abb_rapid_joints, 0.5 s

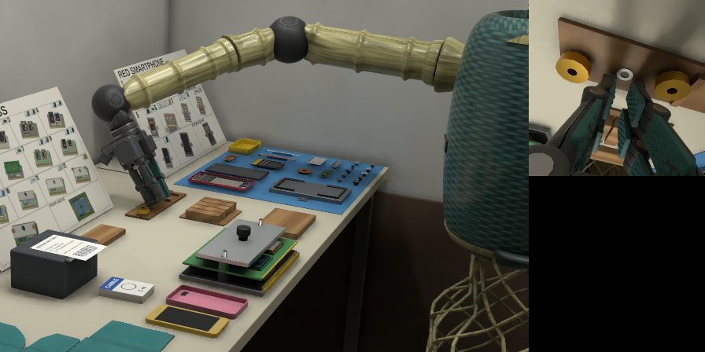R joints 95 13 65 60 133 92 -129, 829 1 840, -51 11 -85, -21 -98 0, 14. Torso joints 594. Base. Camera 373 1862 1494, 11 -95 -30, -99 -13 7
MoveAbsJ [95.2,13.4,64.8,59.6,132.5,91.6,-129.0], vmax, fine, tool0;
g_MoveTo 14.3;
Set_torso [594.3];
Set_base [0.0,0.0,0.0];

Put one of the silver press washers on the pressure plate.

MoveAbsJ [94.5,12.3,64.9,56.4,132.3,92.8,-130.5], vmax, fine, tool0;
g_MoveTo 10.3;
Set_base [0.1,0.0,0.0];
